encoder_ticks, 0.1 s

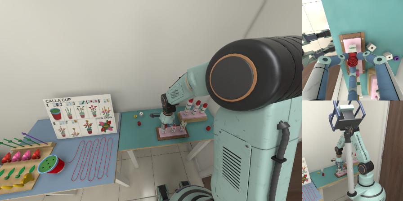R joints -9 18 121 -3 33 48, 386 59 916, 0 0 -100, 79 -61 0, 23, tips 0 -19 145, 18 10 145, -16 10 145. Torso joints 272. Base. Camera 53 200 1523, 69 -9 -72, -13 -99 0
1951,2252,3427,2017,2422,2598,23,0,-19,145,18,10,145,-16,10,145,272,0,0,2048

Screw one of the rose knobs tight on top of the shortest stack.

1953,2250,3431,2028,2419,2883,8,0,-15,144,8,7,141,-9,4,141,272,0,0,2048
